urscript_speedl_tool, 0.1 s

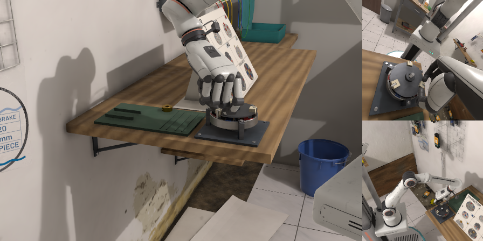R 94 408 1068, -2 100 -2, 63 0 -78, 11, tips 24 43 154, 25 88 157, 9 64 89, -14 61 80, -31 60 72. Base. Camera 473, 0 37 93, 100 1 0

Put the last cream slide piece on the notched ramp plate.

speedl(in_tool([0.000, 0.000, 0.000, 0.00, 0.00, 0.00]), a=5)
rq_move(233)
set_thumb([0.000, 0.000, 0.000])
set_index([0.005, 0.017, 0.001])
set_middle([0.000, -0.004, 0.037])
set_ring([0.002, -0.014, 0.022])
set_little([-0.005, -0.010, 0.020])
set_base([0.000, 0.000, 0.00])
